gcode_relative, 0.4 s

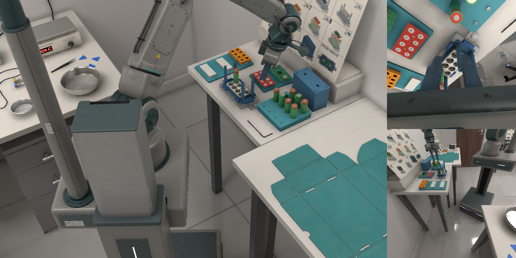R 405 -377 918, 8 25 -97, -95 32 0, 28. Base. Camera -835 -232 1899, 71 6 -70, 2 -100 -6

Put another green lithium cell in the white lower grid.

G91 G1 X-18.1 Y-24.1 Z-10.2 A-8.6 B2.8 C11.5 S28.4
